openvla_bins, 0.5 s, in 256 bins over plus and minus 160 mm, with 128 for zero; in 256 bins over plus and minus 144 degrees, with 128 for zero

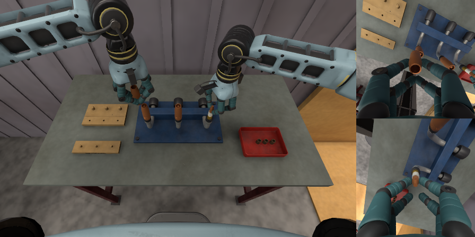R 129 -39 560, 0 55 84, -38 -77 51, 10, tips 18 -13 131, 19 13 132, -19 14 132, -19 -13 131. L -115 -62 479, 0 55 84, 92 -32 21, 16, tips 19 15 131, 19 -17 130, -19 -5 127, -19 5 127. Base. Head 0 57. Camera 631, 0 -55 -84

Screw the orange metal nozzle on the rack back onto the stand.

129 136 122 128 147 157 0 128 147 118 128 101 110 128 102 112 128 154 111 128 128 128 128 128 128 3 128 128 128 128 128 128 128 128 128 128 128 128 128 128 128 128 128
